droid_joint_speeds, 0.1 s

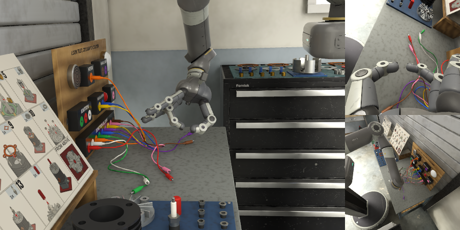R joints -28 79 -52 115 -39 -117 108, 488 49 89, 4 70 -72, 91 27 32, 16, tips 0 -21 158, 30 122 159, 0 19 160, -30 125 157. Torso joints 905. Base. Camera 275 1131 411, 22 -94 -24, -97 -22 -3

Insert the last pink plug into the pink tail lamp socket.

[-0.18, 0.27, -0.10, -0.72, -0.36, -0.23, -0.07, 0.89, 0.000, 0.000, 0.000, 0.000, 0.000, 0.000, 0.000, 0.000, 0.000, 0.000, 0.000, 0.000, 0.045, 0.000, 0.000, 0.00]
